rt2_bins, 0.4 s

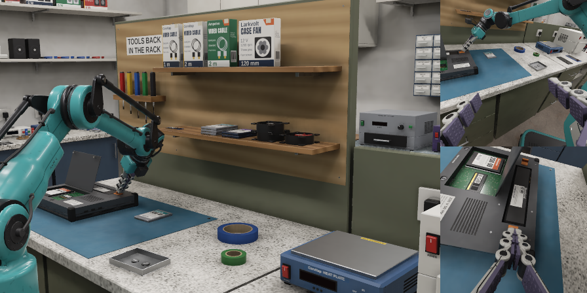R 826 -248 68, 47 48 -74, 71 -70 0, 0. L 442 111 200, 16 -93 -33, -89 -28 36, 116. Camera -830 -598 471, 99 1 -16, 1 -100 -1

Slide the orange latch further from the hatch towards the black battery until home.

0 133 134 128 128 128 128 255 128 128 128 128 128 128 0
